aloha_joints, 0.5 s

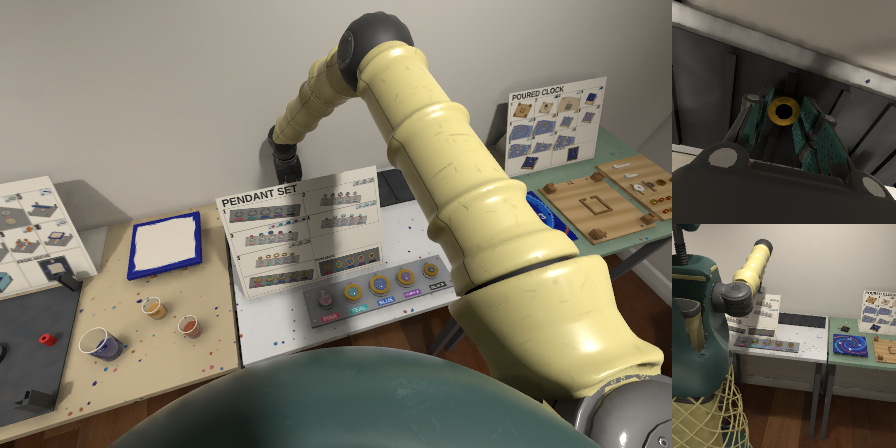R joints 103 1 19 66 -29 -42 25, 900 -88 858, 0 -1 -100, 1 -100 1, 37. Torso joints 796. Base. Head -16 51. Camera 124 -21 1639, 60 -17 -78, -28 -96 0
[1.800, 0.014, 0.325, 1.152, -0.506, -0.728, 0.441, 0.33, 0.796, 0.000, 0.000, 0.000, -0.282, 0.892]

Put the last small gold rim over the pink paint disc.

[1.950, 0.040, 0.342, 1.288, -0.510, -0.754, 0.468, 0.24, 0.797, 0.000, 0.000, 0.000, -0.282, 0.891]
